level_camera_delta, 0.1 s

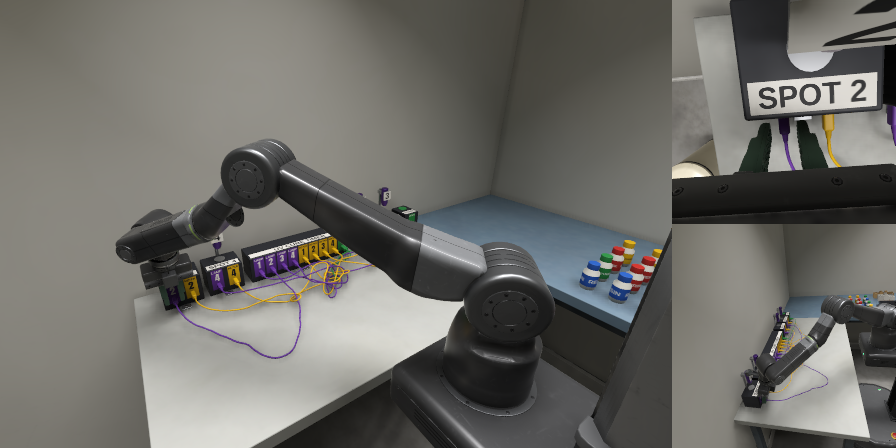R -441 534 737, -11 98 17, 85 0 53, 27. Base. Camera 585, -1 40 91, 100 2 0

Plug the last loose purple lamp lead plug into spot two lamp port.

R513468479 B500500500
